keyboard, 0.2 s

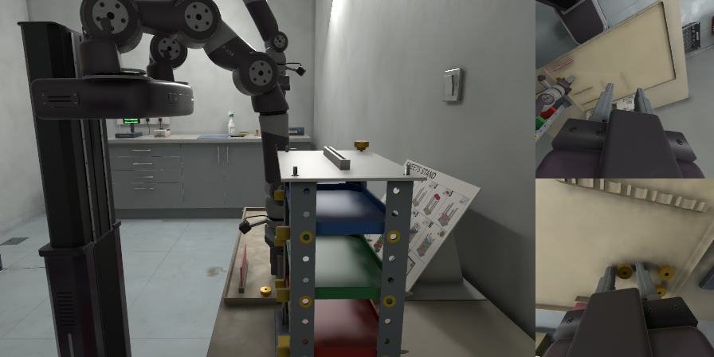R 27 422 847, 0 100 0, 34 0 -94, 39. L 29 24 1229, 0 100 0, 58 0 81, 39. Base. Camera 444, 0 20 98, 100 1 0

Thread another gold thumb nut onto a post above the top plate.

R> f1
